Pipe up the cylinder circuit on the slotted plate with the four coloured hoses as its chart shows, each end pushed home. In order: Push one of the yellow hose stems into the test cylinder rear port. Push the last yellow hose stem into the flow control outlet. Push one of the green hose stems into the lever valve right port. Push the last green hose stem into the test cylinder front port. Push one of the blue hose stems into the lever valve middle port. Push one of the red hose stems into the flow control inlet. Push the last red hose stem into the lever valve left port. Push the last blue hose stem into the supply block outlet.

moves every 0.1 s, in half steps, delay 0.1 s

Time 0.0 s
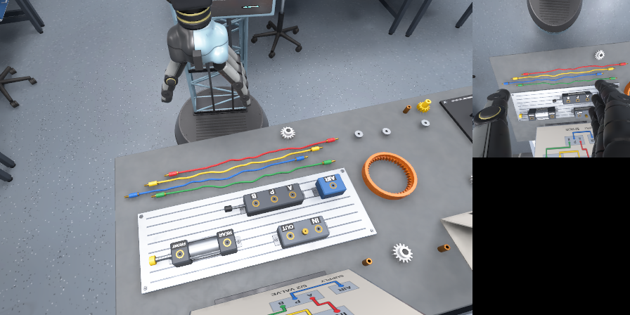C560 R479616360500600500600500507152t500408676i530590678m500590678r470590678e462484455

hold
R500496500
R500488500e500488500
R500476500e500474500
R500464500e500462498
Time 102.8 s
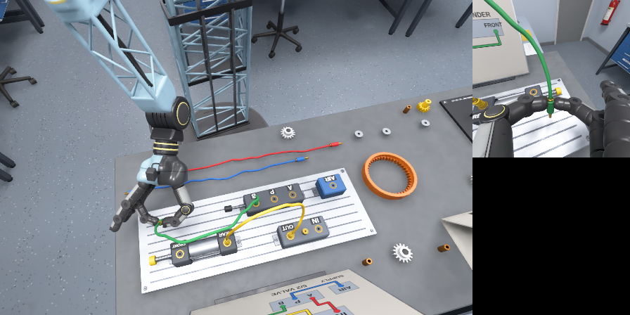C560 R450665296488553416401501514006t500483657i530599675m500512659r470608670e432515363

R526502464471524508500
R526504464471524510500
R527504462473522509500
R529506460477520509500
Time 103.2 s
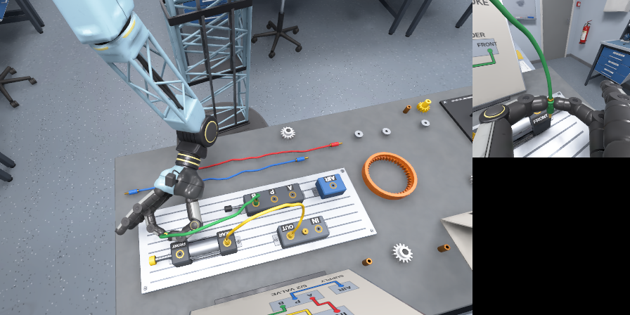C560 R455665288471534410405501531006t500483657i530599675m500512659r470608670e440529355

R527506460481516508500
R519504474489510504500
hold
hold
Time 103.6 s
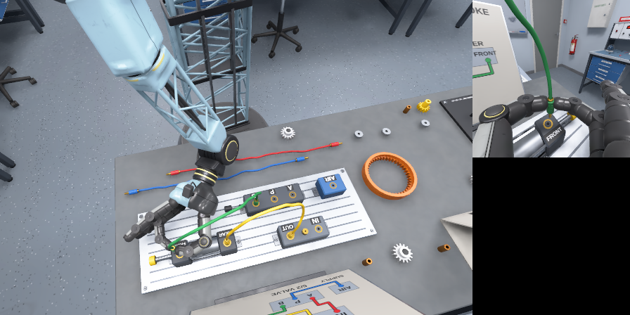C560 R459665281461523411408500540006t500483657i530599675m500512659r470608670e447540351

hold
hold
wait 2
R500502500
R502508500
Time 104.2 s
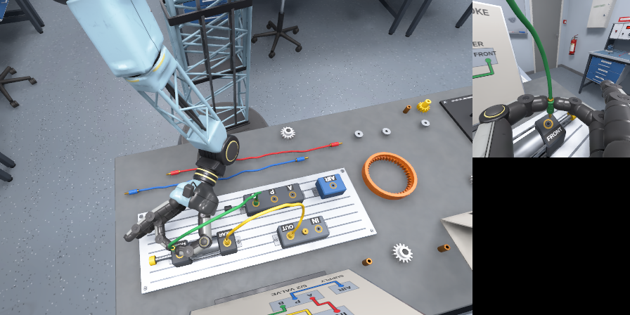C560 R459665281461523411408501540006t500483657i530599675m500512659r470608670e448541350

R502510500
R502510500
R502510500
R502512500
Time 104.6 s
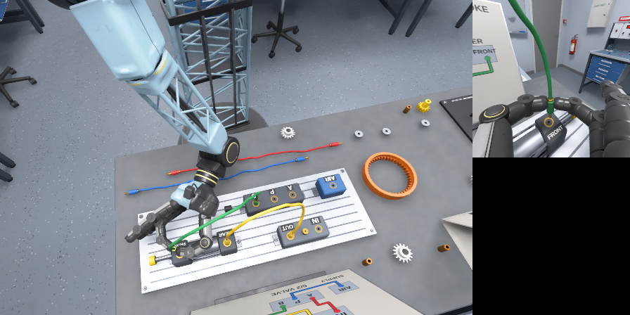C560 R459667281461523411408501540006t500483657i530599675m500512659r470608670e448543350

R502512500
R502512502
R502510502
R502510500
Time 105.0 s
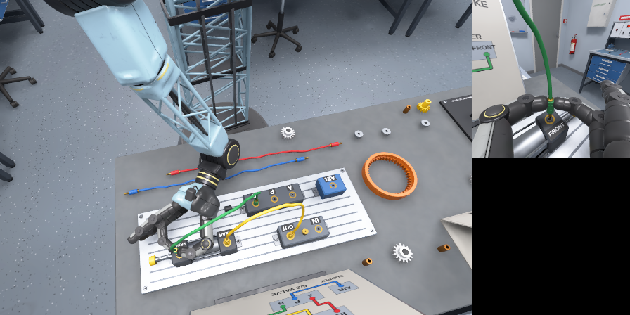C560 R459670281461523411408501540006t500483657i530599675m500512659r470608670e448546350

R500510498
R499508496
R499508494
R499508494
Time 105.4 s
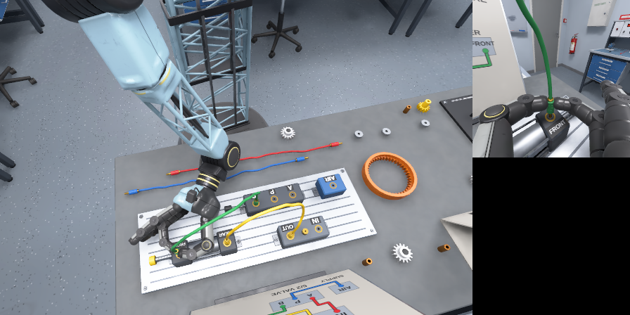C560 R459672281461523411408501540006t500483657i530599675m500512659r470608670e449548349

R497508496
R498508498
R500508498
R500500500
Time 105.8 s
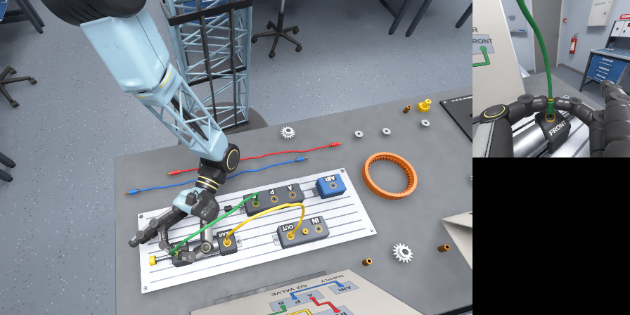C560 R459674280461523411408501540006t500483657i530599675m500513659r470608670e449549349

R500498500
hold
hold
hold
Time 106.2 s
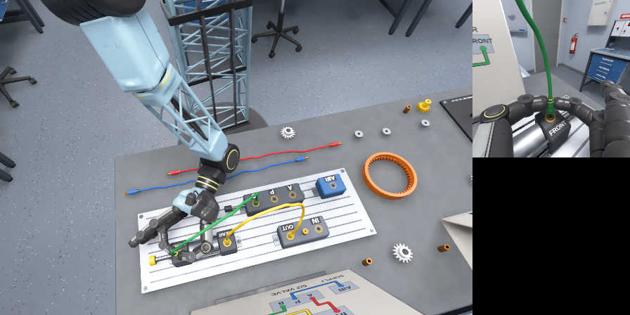C560 R459673280462523411408501540006t500483657i530599675m500513659r470608670e449548349

hold
hold
R500504498
R500510498
R500512502498498502500
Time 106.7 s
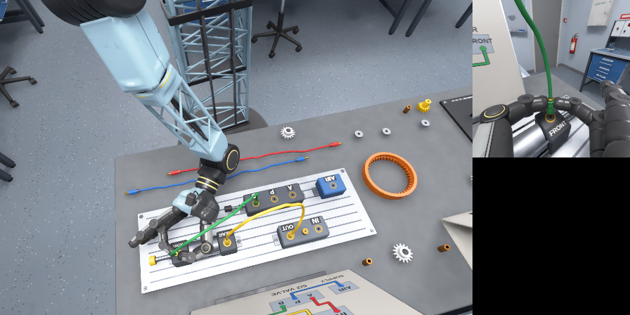C560 R459674280461523411408501540006t500483657i530599675m500513659r470608670e449549349

R501512506
R503510507
R502508508498500502500
R501504506
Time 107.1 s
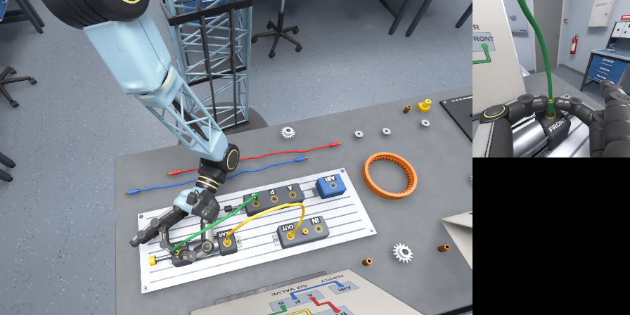C560 R459675281462521410408500539006t500483657i530599675m500512659r470608670e449550349

R501502504498500500500
hold
hold
hold
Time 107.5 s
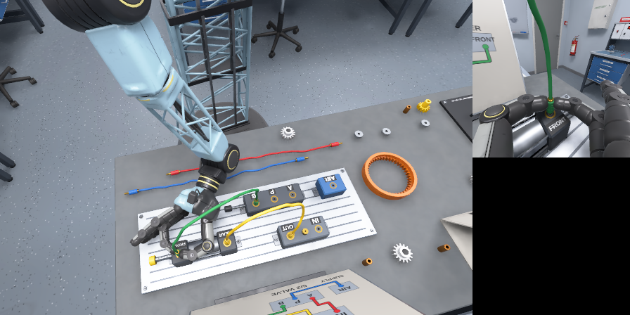C560 R459675281462520410408500539006t500483657i530599675m500512659r470608670e449551349

hold
hold
hold
hold
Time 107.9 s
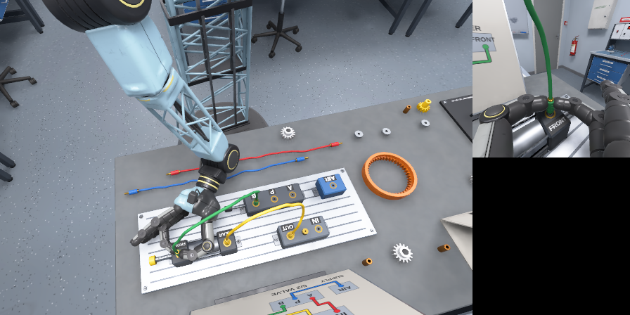C560 R459675281462520410408500539006t500483657i530599675m500512659r470608670e449551349

R500508502
R500514502
R501518504
R501518504
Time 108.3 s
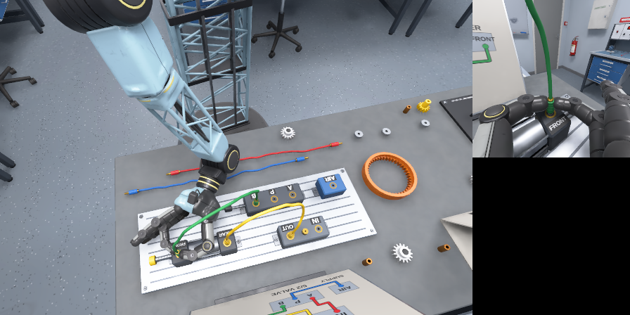C560 R459675281462520410408500539006t500483657i530599675m500513659r470608670e450552349

R500518502
R500520502
R500518502
R501516504
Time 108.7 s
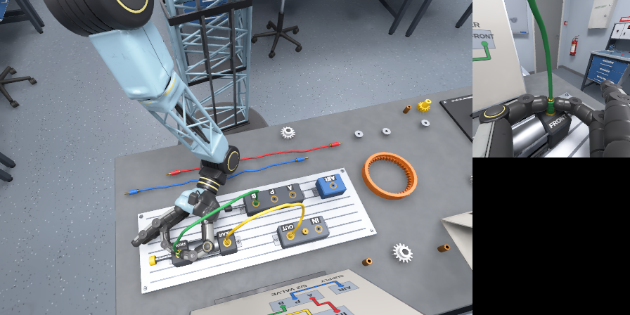C560 R459676281462520410408500539006t500483657i530599675m500513659r470608670e450553349

R500518502
R500520502
R500522502
hold
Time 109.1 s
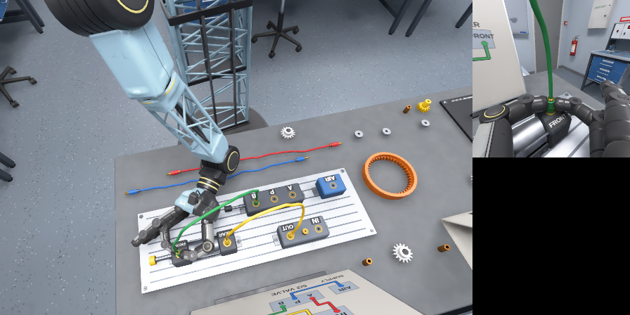C560 R459677281462520410408500539006t500483657i530599675m500513658r470608670e450553349

R500522502
hold
R500522502
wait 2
R500504500
R500506502
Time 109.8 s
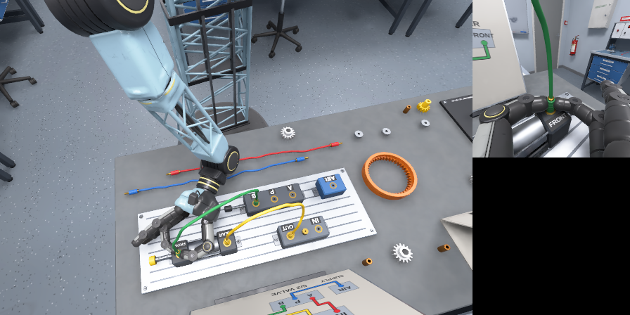C560 R459677281462520410408500539006t500483656i530599675m500513659r470608670e450554349

R501504504
R501498504
hold
hold
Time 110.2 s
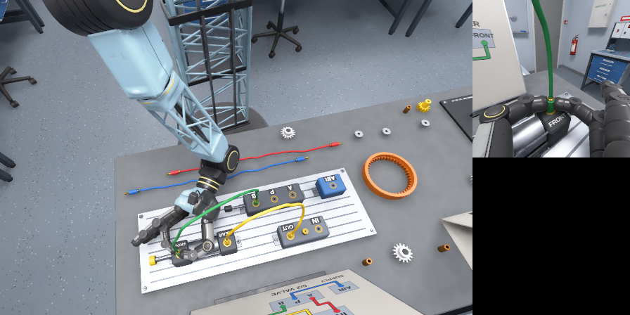C560 R459677281462521410408500539006t500483657i530599675m500513659r470608670e450553349

hold
R500496502
R500494502
hold
R500494500
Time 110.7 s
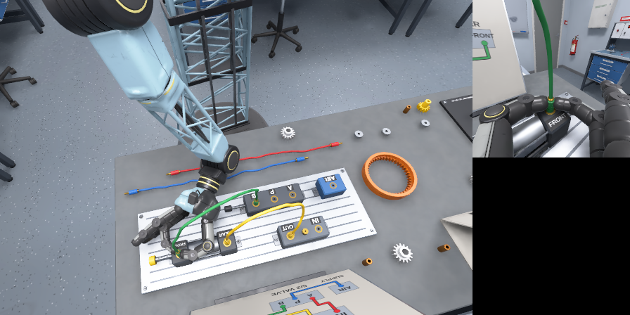C560 R459677281462521410408500539006t500483657i530599675m500513659r470608670e450553349

hold
hold
R500494502
hold
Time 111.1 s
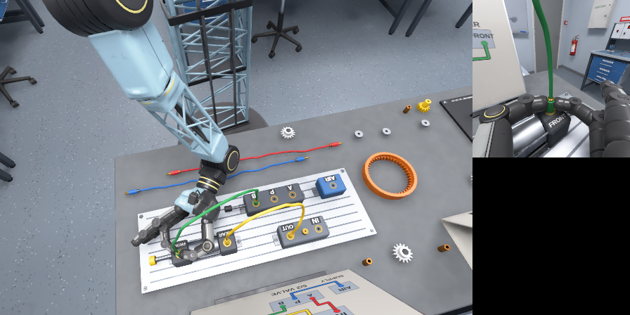C560 R459676281462520410408500539006t500483657i530599675m500513659r470608670e450553349

R500496502
R500504502
R500512502
R500512502
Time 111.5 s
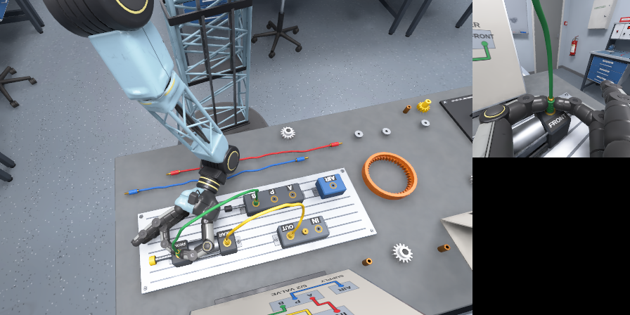C560 R459677281462520410408500539006t500483657i530599675m500513659r470608670e450553349

Rt500513492i500501499m500478486
R500504502t500505497i500500499m500492496
R500498502t500499500i500500501m500499500
R500498502m500499500
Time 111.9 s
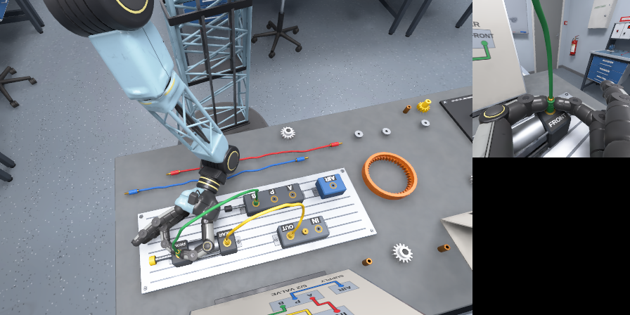C560 R459677281462520410408500539007t500483657i530599675m500513659r470608670e450553349

Rt500499500i500499501m500500499
Rm500500499
R500498502t500498499i500499500m500502499
R504496511t500493500i500510494m500507500r500505496
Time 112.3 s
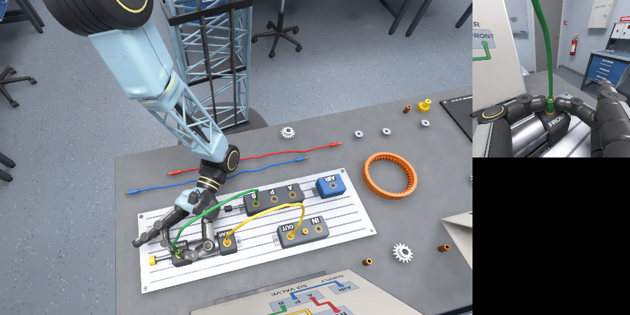C560 R459676281462520410408500539011t500481657i530595678m500515659r470608670e450553349

R508494521t500492500i500524485m500509500r500511492
R512488528t500495501i500522486m500506501
R512482528t500499501i500516489
R510474522i500515488r500505496
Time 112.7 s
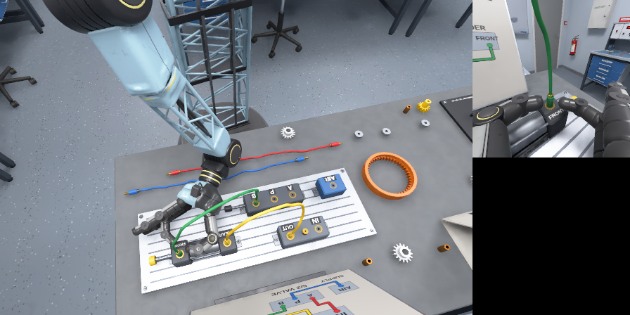C560 R461674286462521410408500539025t500474657i530611668m500523660r470616665e450551349

R507470513r500505496
R503480506r500505496
R500494502r500505496
Ri500504496r500504496
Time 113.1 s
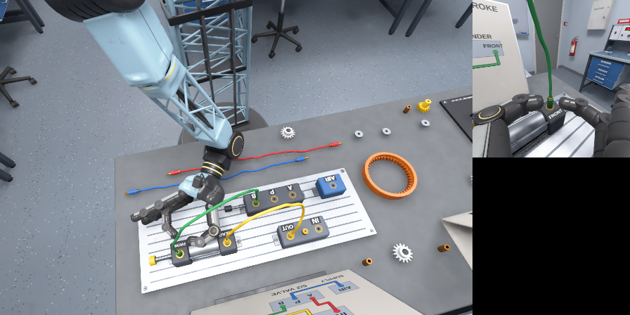C560 R462670289462521410408500539025t500475658i530622660m500523660r470621661e450547349

Ri500503497r500503497
R501500506500498500500
R513498526506496499500i500504496
R526496548514496497500
